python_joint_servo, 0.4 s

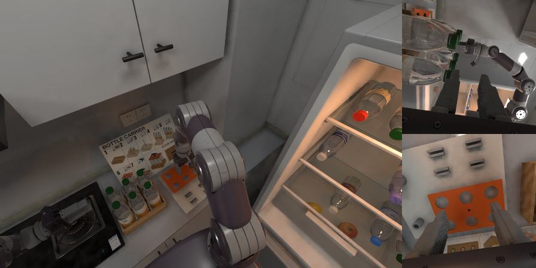R joints 14 43 32 79 1 27 -18, 471 -285 978, -1 1 -100, -6 100 1, 65. L joints 23 75 24 51 -109 -100 -62, 500 146 1064, 3 -100 -1, 0 -1 100, 30. Torso joints 883. Base. Head -36 46. Camera 9 -47 1760, 56 -41 -72, -59 -81 0
right.servo_j([0.236, 0.750, 0.560, 1.374, 0.015, 0.463, -0.310])
right.gripper.move(0.065)
left.servo_j([0.395, 1.315, 0.423, 0.888, -1.899, -1.745, -1.083])
left.gripper.move(0.030)
torso.move(0.883)
base.move(0.000, 0.000, 0.000)
head.move(-0.629, 0.803)

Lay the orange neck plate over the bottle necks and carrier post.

right.servo_j([0.342, 0.923, 0.545, 1.242, -0.011, 0.434, -0.413])
right.gripper.move(0.060)
left.servo_j([0.395, 1.316, 0.423, 0.887, -1.899, -1.746, -1.083])
head.move(-0.627, 0.803)
